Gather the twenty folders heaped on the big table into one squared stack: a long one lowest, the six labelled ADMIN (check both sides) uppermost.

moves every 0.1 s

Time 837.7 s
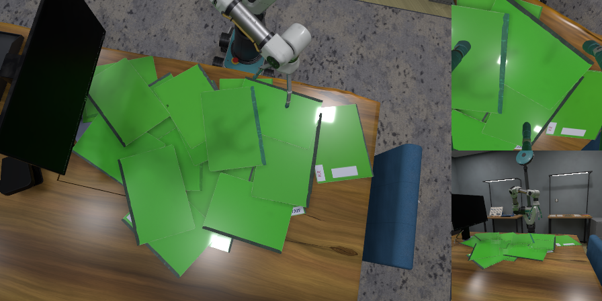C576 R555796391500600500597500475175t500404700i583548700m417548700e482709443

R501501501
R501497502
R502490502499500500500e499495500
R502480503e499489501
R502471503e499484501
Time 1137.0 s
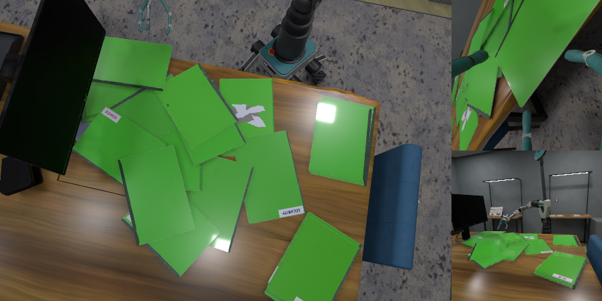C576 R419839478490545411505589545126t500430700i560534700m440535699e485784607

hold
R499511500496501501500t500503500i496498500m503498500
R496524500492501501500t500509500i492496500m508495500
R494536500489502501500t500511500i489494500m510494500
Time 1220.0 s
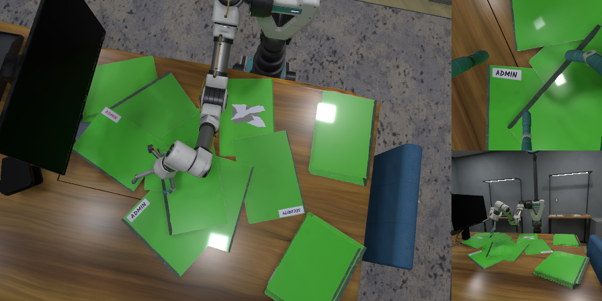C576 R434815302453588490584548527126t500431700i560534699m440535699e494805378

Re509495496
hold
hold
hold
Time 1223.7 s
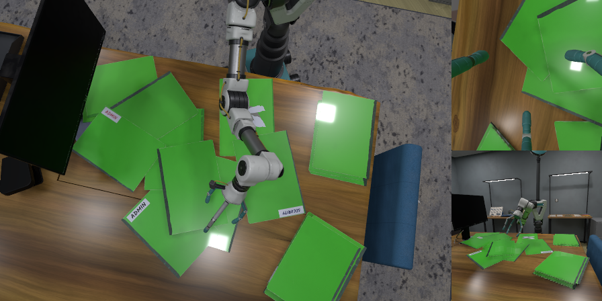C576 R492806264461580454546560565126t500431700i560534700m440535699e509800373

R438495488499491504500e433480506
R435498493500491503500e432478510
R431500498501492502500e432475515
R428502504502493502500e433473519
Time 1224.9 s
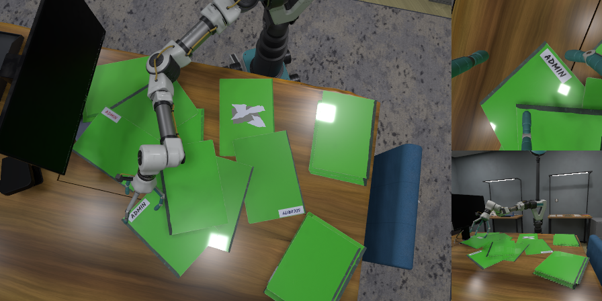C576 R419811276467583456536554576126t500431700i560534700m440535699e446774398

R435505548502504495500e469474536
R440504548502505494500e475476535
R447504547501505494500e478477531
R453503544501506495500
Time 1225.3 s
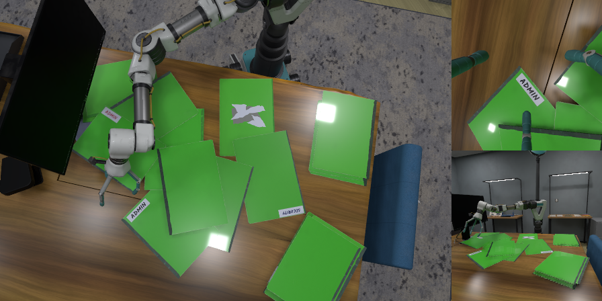C576 R398813292470586459543550575126t500431700i560534700m440535699e436764412

R460502540500505496500
R467501535500505496500
R474500530500504497500
R481499523500503498500
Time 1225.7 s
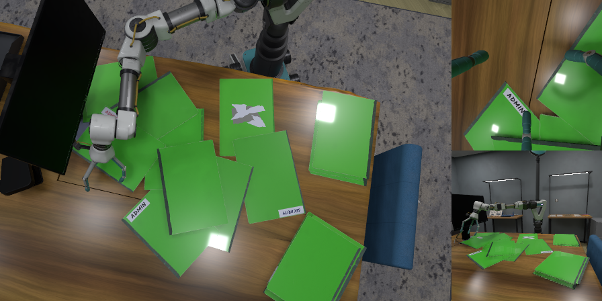C576 R385813304472588461550548572126t500431700i560534700m440535699e431759422

R488500516500502499500
R493500509
hold
hold
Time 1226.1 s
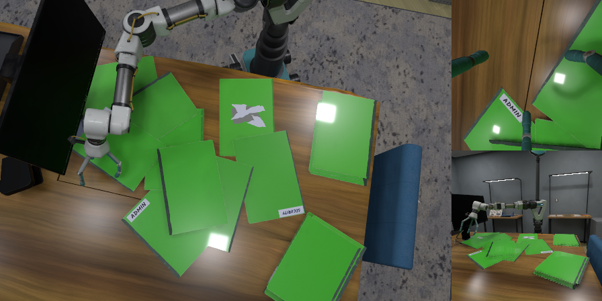C576 R381814308472588462551547572126t500431700i560534700m440535699e430757424

hold
hold
hold
R502499502
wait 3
R512502505500496500500
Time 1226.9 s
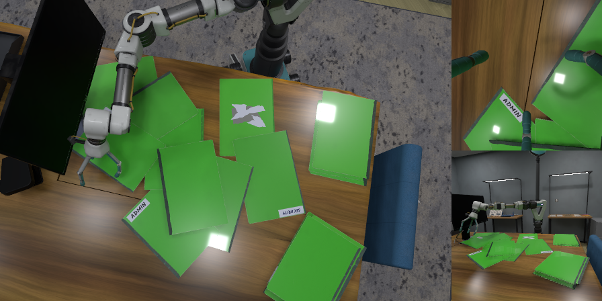C576 R382813308472588462551547572126t500431700i560534700m440535699e430757424

R525505508500490500500
R540508513500484500500
R552511517500479499500
R558513519500476499500e493482531
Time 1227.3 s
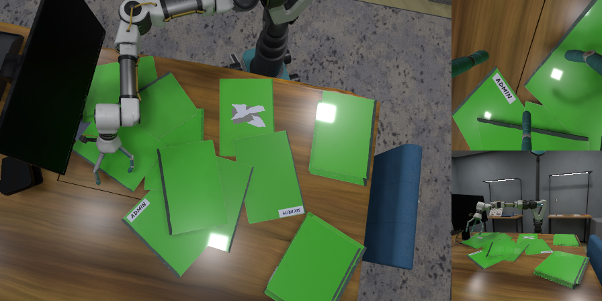C576 R395816311480588457537547580126t500431700i560534700m440535699e427752433

R558513519500476499500e494488527
R549511516500480499500e496493519
R537508512500485499500e498496512
R523506508500490499500e500496504
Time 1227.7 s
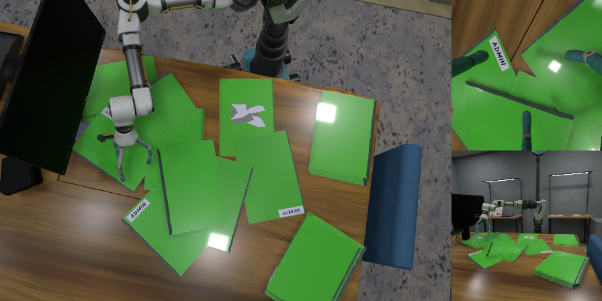C576 R412820316490588454518547586126t500431700i560534700m440535699e425748441

Re500500500
R505500502500498500500
hold
hold
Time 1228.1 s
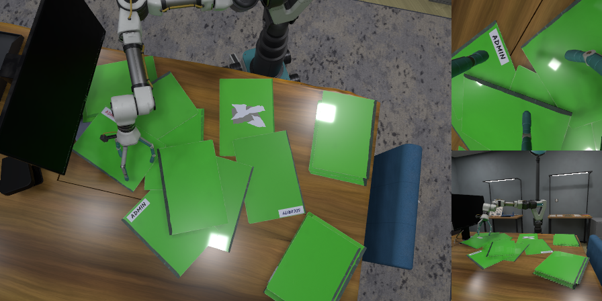C576 R413820316491588454516547587126t500431700i560534700m440535699e425747442

hold
B501498504
B505493517
B510486533
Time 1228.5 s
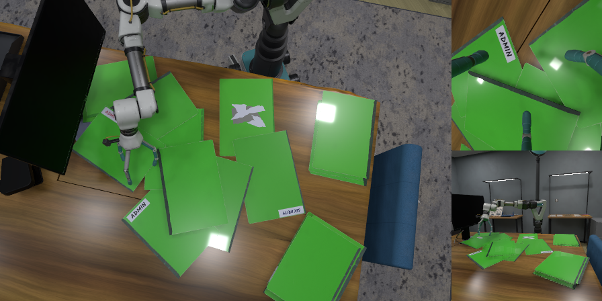C576 R418819310493588453513548587126t500431700i560534700m440535699e425747438

B514479548
B517475558
B519473564
B519474564
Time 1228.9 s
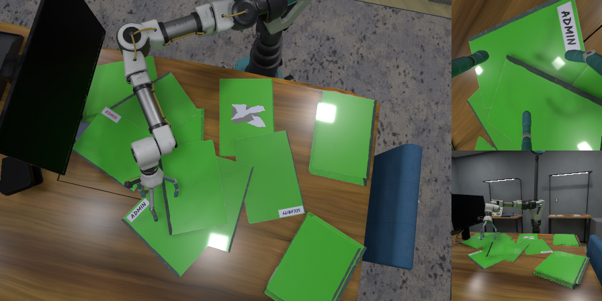C576 R444821275502588453497547588126t500431700i560534700m440535699e428747405

B517477559
B514481548
R502496504 B510487534
B505494517
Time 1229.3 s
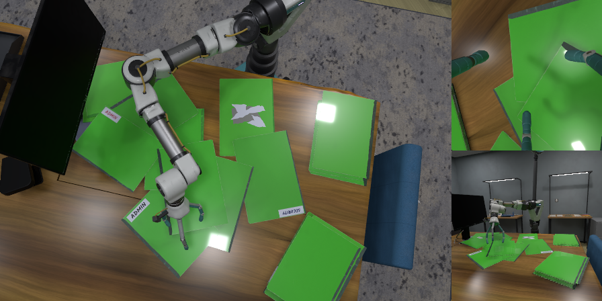C576 R467821253508588454486547587126t500431700i560534700m440535699e435747378

hold
hold
hold
hold
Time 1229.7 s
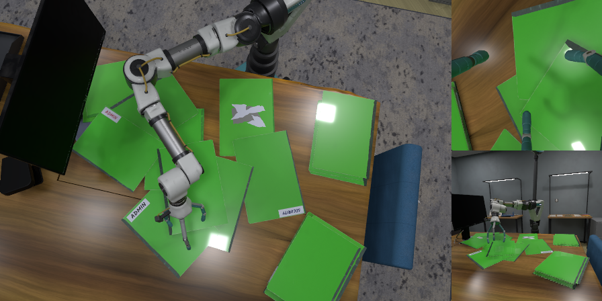C576 R468820254508588453485547587126t500431700i560534700m440535699e436747377

hold
hold
hold
hold
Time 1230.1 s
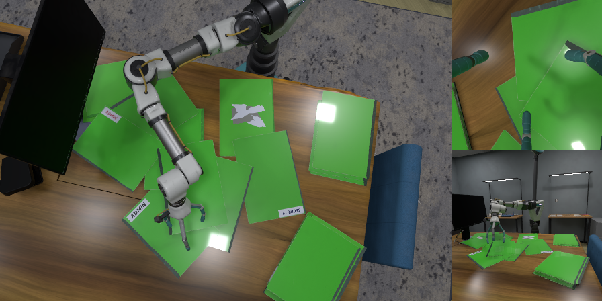C576 R467820253508588454486547587126t500431700i560534700m440535699e436747376

hold
R502512495
R503526487
R504542479
R504549475
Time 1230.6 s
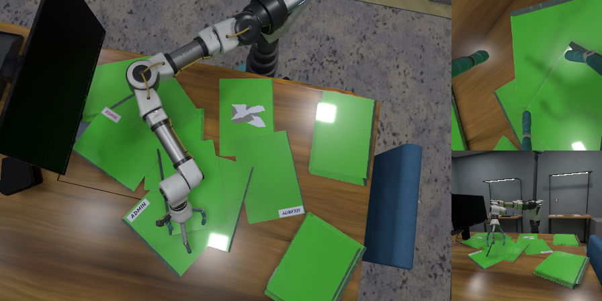C576 R468827250508588454486547587126t500431700i560534700m440535699e438750372

R504547479500499501500
R503540485
R502532493499498501500
R501524498499498501500
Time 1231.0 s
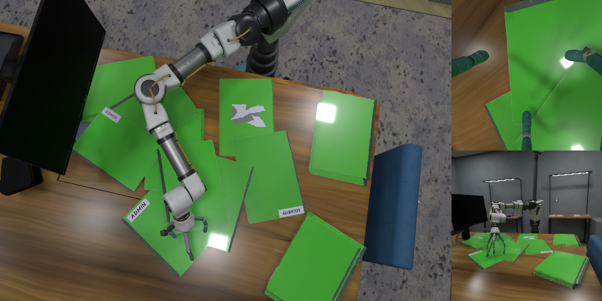C576 R469842243508589454484547587126t500431700i560534700m440535699e443756365

R500514500
R501507502
R499502507
R497500513500501500500
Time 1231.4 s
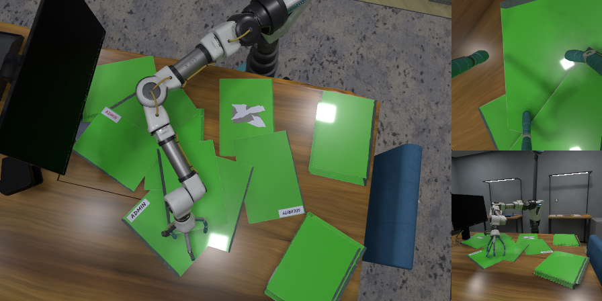C576 R469845243508588454483547587126t500431700i560534700m440535699e443757365

R492499517500503500500
R487500520500506500500
R481500525500509500500
R477500530500511500500
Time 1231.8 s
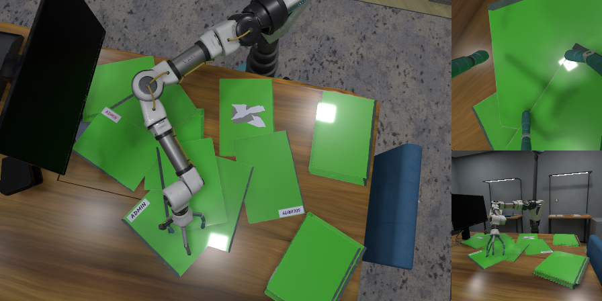C576 R465845249505588453488547588126t500431700i560534700m439534699e440752369

R475500533500513499500
R475500535500513498500e488482523
R476500536500513499500e489483523
R478500537500513499500e489484525
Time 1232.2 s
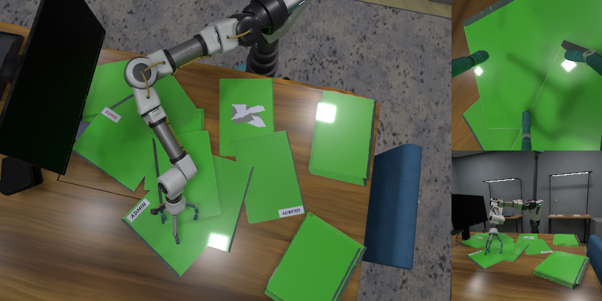C576 R456845260499588453502547588126t500431700i560534700m440534699e435745377

R480500539500514500500
R482500540500514501500i499501500
R483500540500514502500
R485499541501513502500
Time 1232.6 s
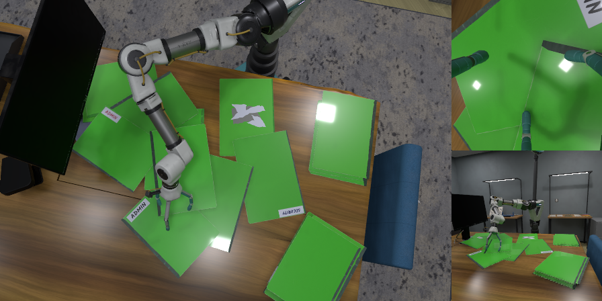C576 R449845273491588453516547587126t500431700i560534700m440534699e432739386

R487500542501513501500i500501500
R490500542500512500500m501502500
R498500543500508499500e494489525
R505500542
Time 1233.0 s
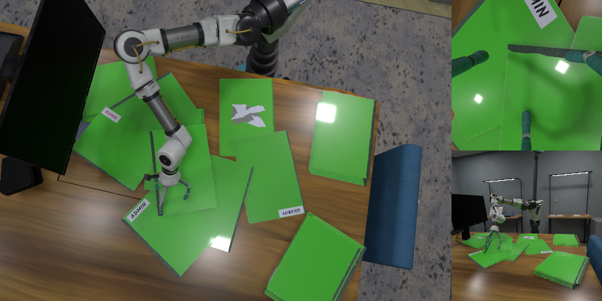C576 R444845287484588455527547584125t500431700i560535700m440534699e430734394

R510500539500501499500
R511501534
R508501523500500499500
hold
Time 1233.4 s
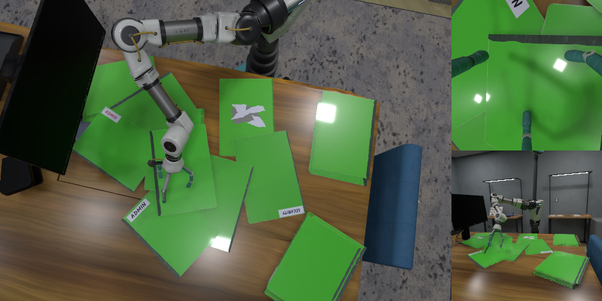C576 R447844298484588455528547583125t500431700i560534700m440535699e429731402

hold
hold
Rm499500500
hold
Ri501502500
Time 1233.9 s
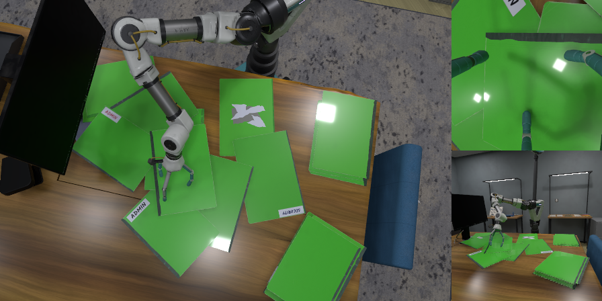C576 R448844299485588456529547584125t500431700i560534700m440534699e429730402

R500501500 B500501500
R500501499i501503500 B499501500
R499501498 B498502500
R499501497 B497503500
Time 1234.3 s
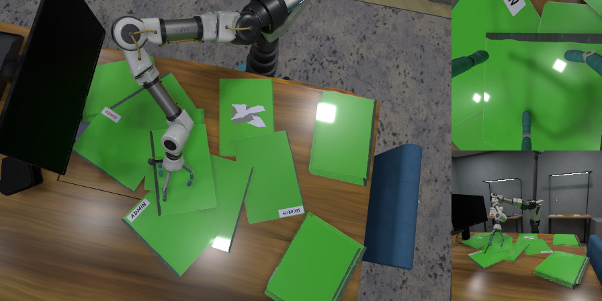C576 R448844299485588456529547584125t500431700i560534700m440534699e429730402

R498501496 B497504500
R498501495i501503500 B497505500
R498501493m500501501 B496506500
R497501492 B496507500
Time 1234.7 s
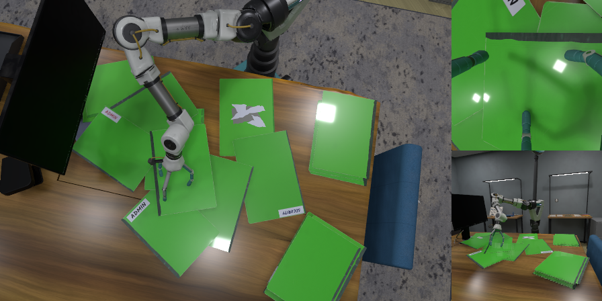C576 R448844299485588456529547584125t500431700i560534700m440534700e430731404

R497501491 B495507500
R497501490i500504500m500502500 B495507500
R496501489e500508493 B494508500
R495502488e501507491 B494509500
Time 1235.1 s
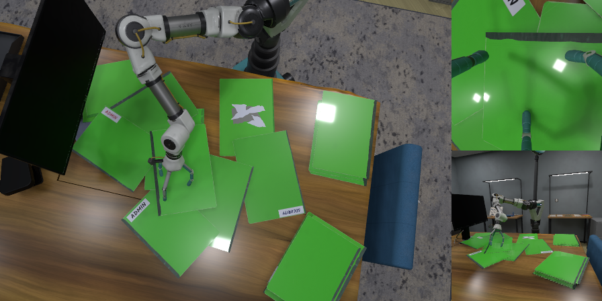C576 R448844299485588456529547584126t500431700i560535700m440534700e432732405

R495502488e501507491 B493510500
R495502487 B493510500
R495501486m500502499 B492511500
R494502485 B492511500
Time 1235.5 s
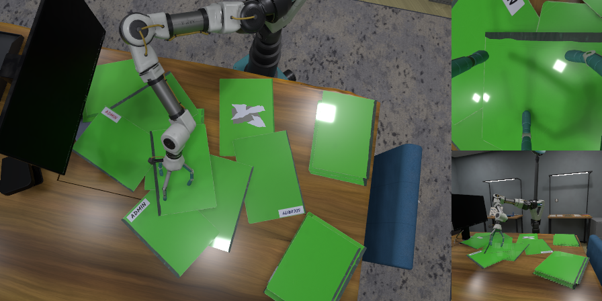C576 R448844300485588456529547584126t500431700i560535700m440534700e434733407

R494502484 B492511500
R494501483m500502500 B492512500
R494501482 B491513500
R494501482 B491513500
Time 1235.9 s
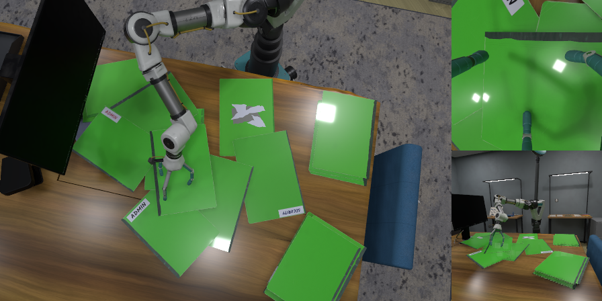C576 R448844300485589456529546584126t500431700i560535700m440535699e437735410

R493502482 B491513500
R493502481 B491513500
R493502481m499500500 B490513501
R493502480i501502499 B490514501
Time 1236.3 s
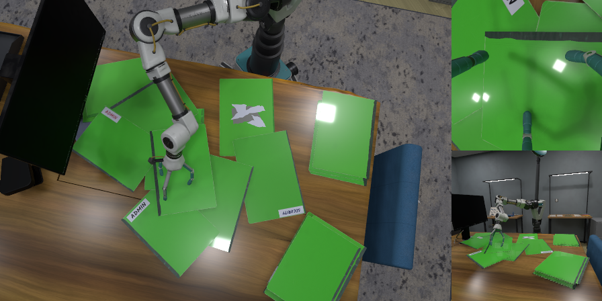C576 R448844300485589456529546584126t500431700i561535699m440536699e440737412

R493502480 B490514500
R493501480 B491514500
R493501480 B490514500
R493501480 B490514500
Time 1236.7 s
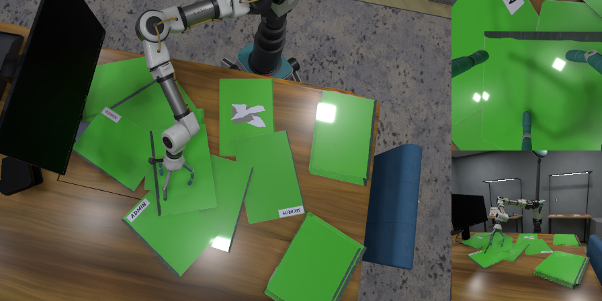C576 R448844300485589456528546584127t500431700i561535699m440535699e444741415

R493501480i500502501m500500501 B490513500
R493501480 B491513500
R493501480i500501501 B491514500
R493502481i499500501 B491514500
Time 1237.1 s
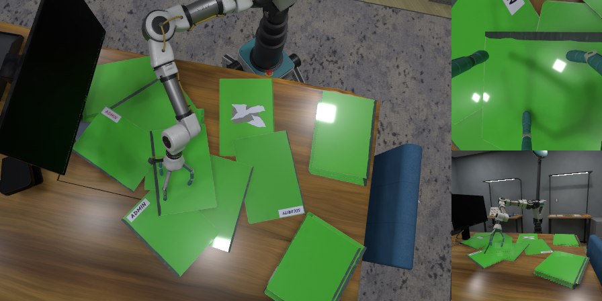C576 R448844300485589456529546584127t500431700i561536699m440535700e448744417

R493502481 B490513500
R493502481 B491512500
R493502482i499500500 B491512500
R494502482m501501499 B491512500
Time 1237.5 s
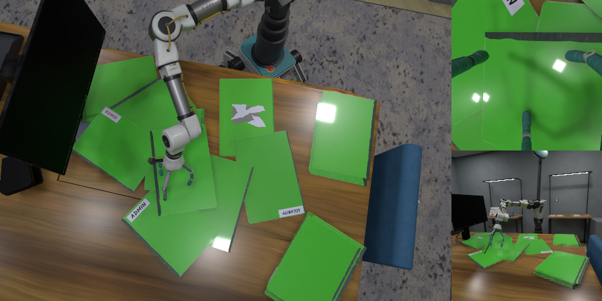C576 R448844300485589456529546584126t500431700i560535700m439534700e453748419

R494502483 B492512500
R494501484 B493512500
R495501484m501501500 B493511500
R495501485 B492510500
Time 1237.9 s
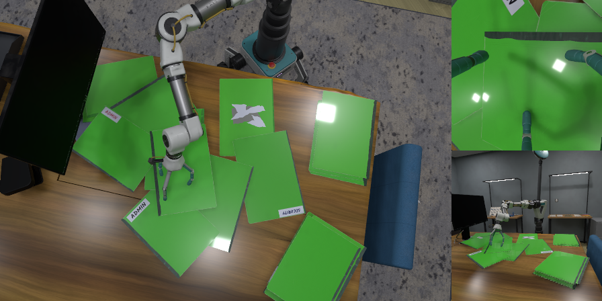C576 R448844300485589456529546584126t500431700i561535699m440535699e457752421

R495501486 B493509500
R495501487 B494509500
R496501488 B494508500
R497501489 B494508500
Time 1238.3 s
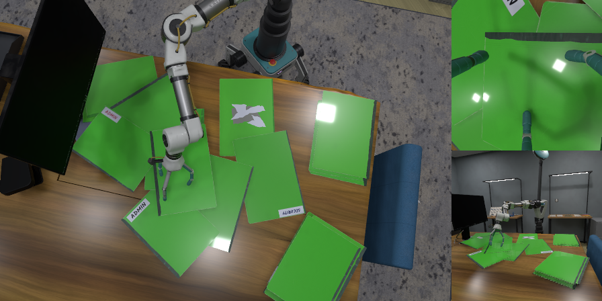C576 R448844299485589456529546584126t500431700i560535699m441535699e461756422

R496501490 B495507500
R497501491 B496506500
R497501492m500501501 B496506500
R497501493 B497505500
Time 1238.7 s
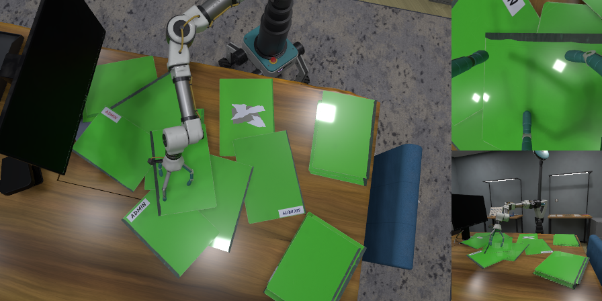C576 R448844299485589456529546584125t500431700i560535699m440535700e465759422

R498501495m499500501 B497504500
R499502496m499500500 B498503500
R499502497 B498502500
B499502500
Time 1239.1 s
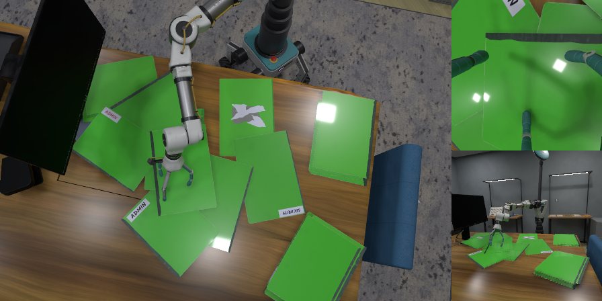C576 R447844299485589456529546584126t500431700i560535699m440534700e467760422

R500501499
R500501500
hold
hold
hold
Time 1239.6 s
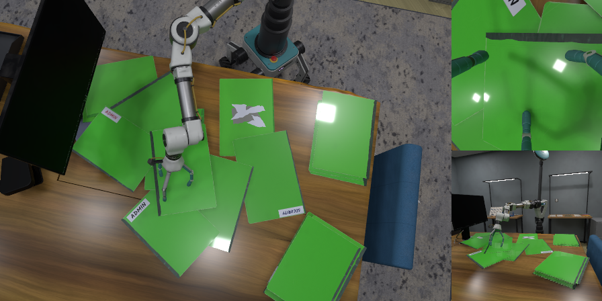C576 R448844299485589456529546584126t500431700i560535699m440534700e467761422

R505500513500500501500
R509501524i499501501
R513501535500500501500m500502499
R514502541
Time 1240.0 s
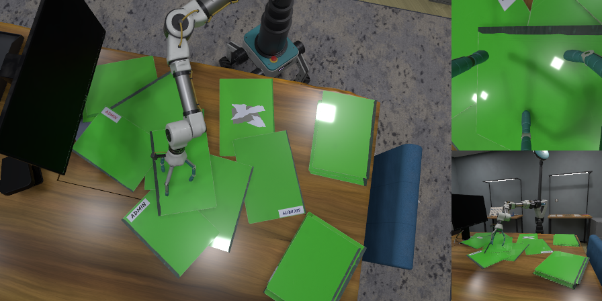C576 R450844306484588456528547584124t500431700i559533700m440534699e463756427

R515502543i500503500m500503499
R515502544
R515502544i500505499
R515503544500500498500
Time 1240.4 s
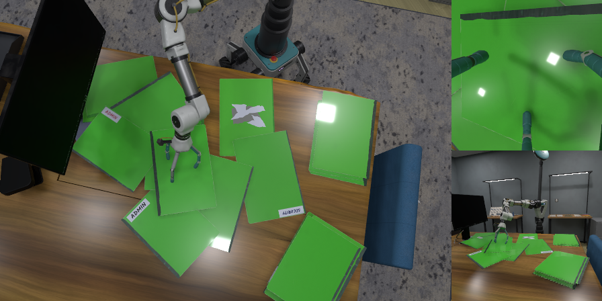C576 R455844319483588456528547584125t500431700i559532700m440536699e458746436

R515503543500500499500i501506499m500501501
R516504543501500500500m500499501e492482522
R516503543i502507500e492484523
R516503543501500500500i502506500m500499500
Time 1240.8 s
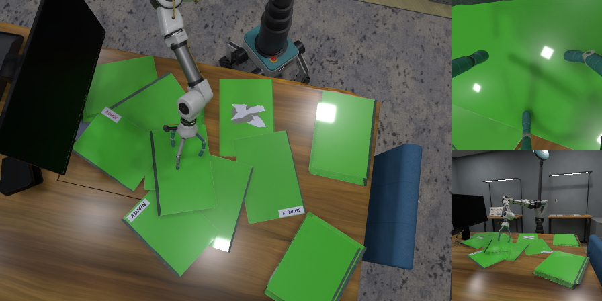C576 R460845333483588456527547584125t500431700i559534699m440534700e454739444

R516503543501500501500i502506500
R516503543501500503500
R517502543501500503500
R516501543501500503500
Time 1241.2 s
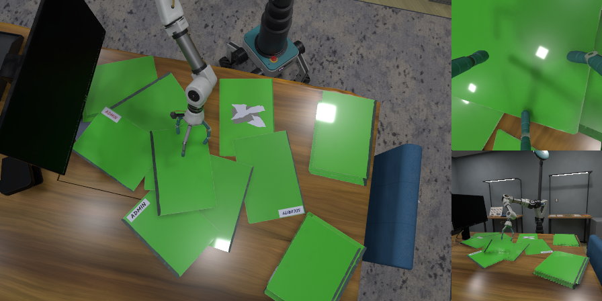C576 R465845347480588457526547585127t500431700i561539699m440532699e453733451

R516501543m500503500
R515501542i500498500m500504500e496490520
R514501540i499496500e496492520
R512499536500501499500
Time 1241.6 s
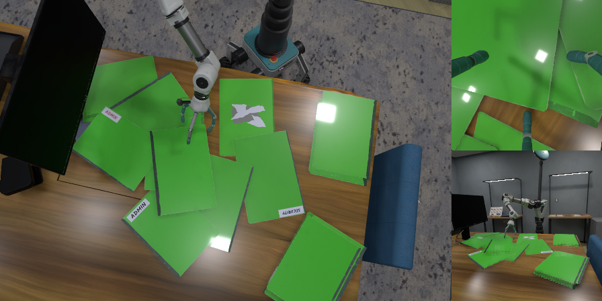C576 R469845360479588458525547585127t500431700i561536699m440536699e451729458

R508492526500503498500m500499500
R508485515499505497500
R518479505496504497500i500499500
R532479499492500497500
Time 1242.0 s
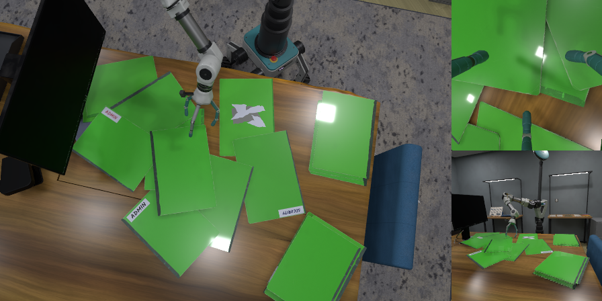C576 R474840365480588456530548582126t500431700i560535699m440535699e451726463

R550486493489492499500e496514500
R563496488487483501500e495523491
R572503485486478502500e497529481
R574506485485475502500e499530477
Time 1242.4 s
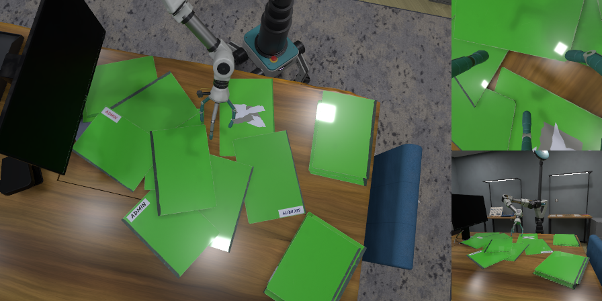C576 R495838359489580441515560579126t500431700i560535699m440535699e450732461

R575506485485475501500e501531474
R575506485485474500500e503532473
R575506484485474499500
R574506483484474498500
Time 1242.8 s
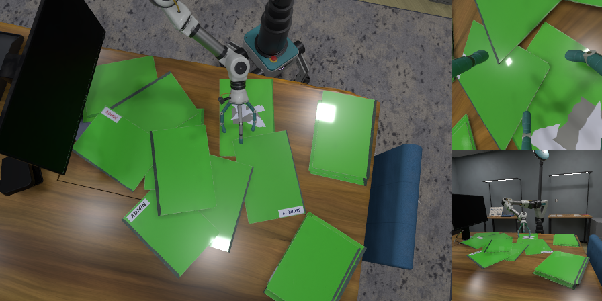C576 R521839353508568427493573568126t500431700i560535699m440535699e451743451

R573507483484474497500
R572507483485474496500
R571507483486475495500
R567506484487476495500
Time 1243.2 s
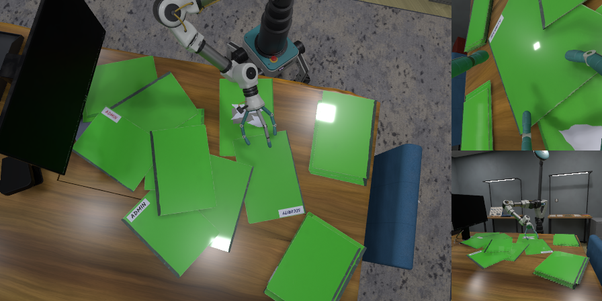C576 R547840346533554423479584550126t500431700i560535699m440535699e455753439

R556505487490480495500
R542504490492485496500
R525502495495491497500
hold
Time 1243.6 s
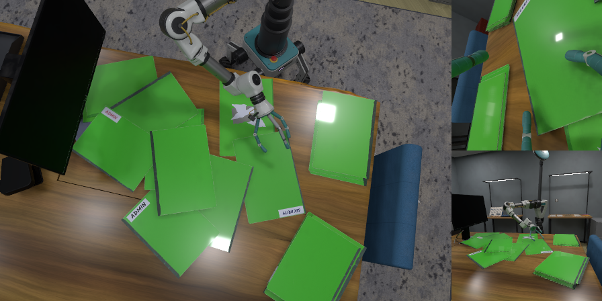C576 R562841343547546425475589539126t500431700i560535699m440535699e460759431

hold
R501500501500499500500
hold
hold
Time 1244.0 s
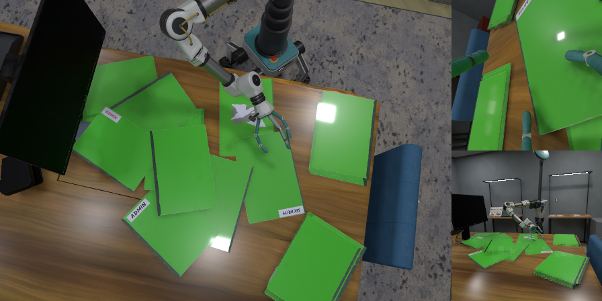C576 R562841343548546425475589538126t500431700i560535699m440535699e460759431

hold
B499502498
B498507491
B497515481
